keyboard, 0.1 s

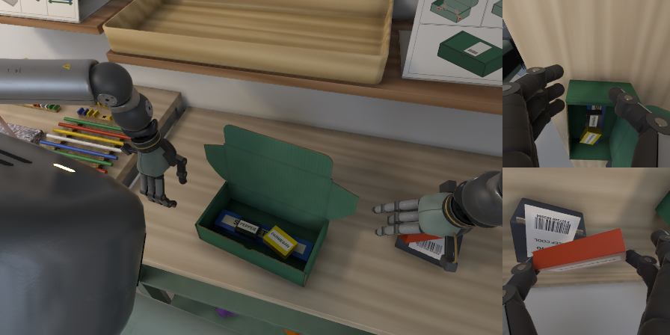R 312 610 365, -2 92 38, -99 -8 13, 94, tips 0 -60 145, 23 78 145, 0 52 147, -23 85 142. L -226 629 499, 13 99 -6, 47 -1 88, 51, tips 0 35 145, 23 -34 146, 0 -33 147, -23 -33 146. Base. Camera 763, -4 75 66, 100 6 0

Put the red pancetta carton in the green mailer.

R> a20 f1 s10 k1 q1 x15 L> x1
